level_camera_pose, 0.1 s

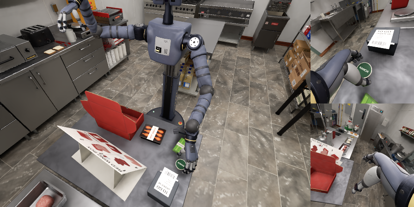R -458 283 879, 14 93 -34, -56 -21 -80, 96, tips 15 -12 123, 21 106 124, 4 106 125, -13 107 122, -28 104 102. L 149 806 338, -35 93 -14, -26 5 97, 77, tips 15 -2 124, 21 -94 126, 4 -93 125, -12 -93 121, -28 -98 105. Base. Camera 845, 0 70 71, 100 0 0
R386571470514593466444479420096t500500500i500500500m500500500r500500500l500500500 L537702335465593486474505597077t500500500i500500500m500500500r500500500l500500500 B500500500

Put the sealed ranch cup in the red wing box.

L537705335465593485474506596068t500495500i500504500m500505500r500505500
